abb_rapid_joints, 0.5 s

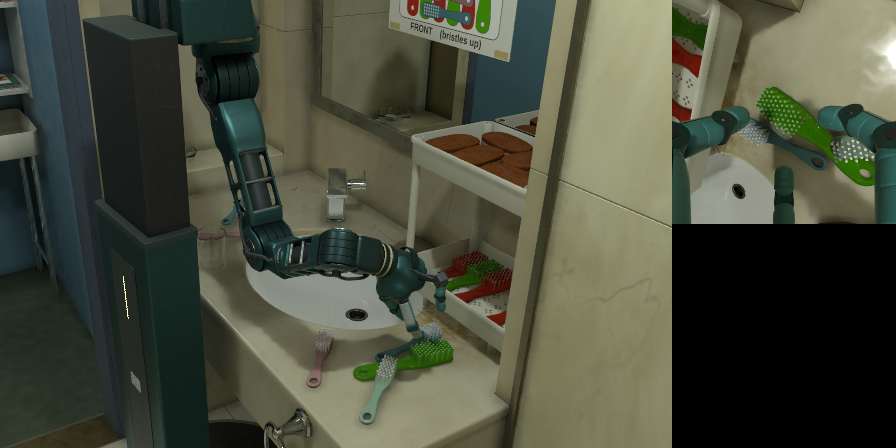R joints 95 22 98 65 -91 122, 208 -454 124, 45 -14 -88, -85 25 -47, 65, tips 0 -41 152, 35 20 152, -36 21 152. Torso joints 664. Base. Camera -636 -1215 855, 57 69 -43, 78 -63 3
MoveAbsJ [95.0,22.1,97.7,65.1,-91.4,121.7], vmax, fine, tool0;
g_MoveTo 65.4;
Set_thumb [0.0,-41.2,152.1];
Set_index [35.2,20.3,152.2];
Set_middle [-35.7,20.6,152.4];
Set_torso [663.9];
Set_base [0.0,0.0,0.0];

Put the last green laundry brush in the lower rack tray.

MoveAbsJ [93.7,17.4,97.1,64.5,-88.0,117.3], vmax, fine, tool0;
g_MoveTo 65.7;
Set_thumb [0.0,-41.3,152.1];
Set_index [35.3,20.6,152.2];
Set_middle [-36.0,20.5,152.4];
Set_base [0.1,0.0,0.0];
